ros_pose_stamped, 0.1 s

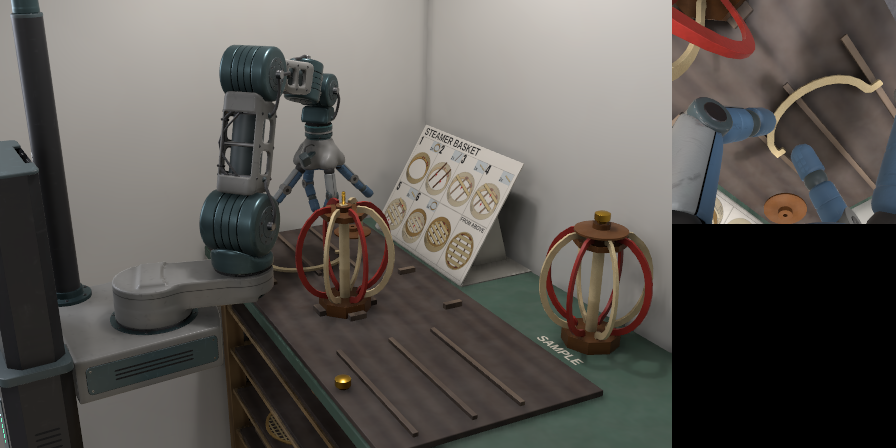R 494 167 175, -1 -1 -100, 1 100 -1, 26, tips 0 -23 158, 124 0 138, 0 22 157, -124 0 138. Base. Camera -287 -1317 753, 45 82 -35, 87 -49 -2
pose: {position: {x: 0.4943, y: 0.1673, z: 0.1749}, orientation: {x: -0.004, y: -1.000, z: 0.005, w: 0.006}}
gripper: {position: 0.0259}
thumb: {thumb_x: 0.0000, thumb_y: -0.0226, thumb_z: 0.1576}
index: {index_x: 0.1238, index_y: 0.0000, index_z: 0.1383}
middle: {middle_x: 0.0000, middle_y: 0.0223, middle_z: 0.1572}
ring: {ring_x: -0.1237, ring_y: 0.0000, ring_z: 0.1384}
base: {forward: 0.0000, left: 0.0000, turn_left: 0.000}

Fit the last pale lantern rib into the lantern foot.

pose: {position: {x: 0.5060, y: 0.1868, z: 0.1196}, orientation: {x: 0.003, y: -1.000, z: 0.002, w: 0.000}}
gripper: {position: 0.0263}
thumb: {thumb_x: 0.0000, thumb_y: -0.0227, thumb_z: 0.1574}
index: {index_x: 0.1240, index_y: 0.0000, index_z: 0.1384}
middle: {middle_x: 0.0000, middle_y: 0.0224, middle_z: 0.1572}
ring: {ring_x: -0.1237, ring_y: 0.0000, ring_z: 0.1383}
